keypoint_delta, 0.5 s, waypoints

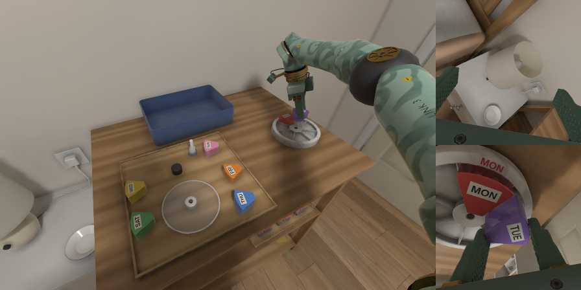R 293 358 557, 35 92 -16, 41 0 91, 45. L -527 57 -40, -55 66 51, 30 -42 86, 110. Base. Head -25 43. Camera 1223, 0 68 73, 100 0 0

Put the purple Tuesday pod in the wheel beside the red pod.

R500513500501500504498500495 B500500500
